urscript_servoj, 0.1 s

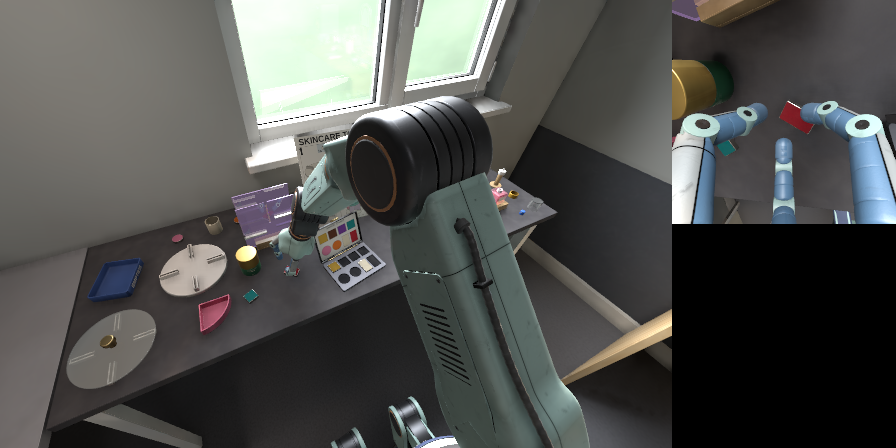R joints -5 28 102 28 26 117, 535 106 51, 25 24 -94, -67 -66 -35, 36, tips 0 -26 147, 23 13 147, -22 13 147. Torso joints 167. Base. Camera 54 176 669, 64 -29 -71, -41 -91 0
servoj([-0.0907, 0.4848, 1.7785, 0.4846, 0.4528, 2.0397])
rq_move(190)
set_thumb([0.000, -0.026, 0.147])
set_index([0.023, 0.013, 0.147])
set_middle([-0.022, 0.013, 0.147])
set_torso([0.167])
set_base([0.000, 0.000, 0.0000])

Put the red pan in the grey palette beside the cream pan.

servoj([-0.0900, 0.4918, 1.7765, 0.4954, 0.4530, 2.0112])
set_thumb([0.000, -0.027, 0.147])
set_index([0.022, 0.013, 0.147])
set_middle([-0.023, 0.013, 0.147])
